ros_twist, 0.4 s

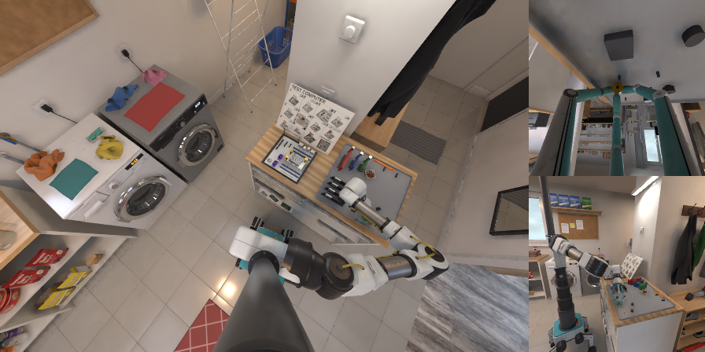R 368 -498 23, -26 -66 -71, 67 -65 36, 8, tips 0 -11 199, 10 6 199, -7 4 198. Base. Camera 35 10 1063, 34 14 -93, 37 -93 -1

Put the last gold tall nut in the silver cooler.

twist: {linear: {x: -0.002, y: -0.001, z: 0.028}, angular: {x: 0.42, y: -0.16, z: 0.00}}
gripper: {position: 0.000}
thumb: {thumb_x: 0.000, thumb_y: 0.000, thumb_z: 0.000}
index: {index_x: 0.000, index_y: 0.000, index_z: 0.000}
middle: {middle_x: 0.000, middle_y: 0.000, middle_z: 0.000}
cmd_vel: {linear: {x: 0.000, y: 0.000}, angular: {z: 0.000}}
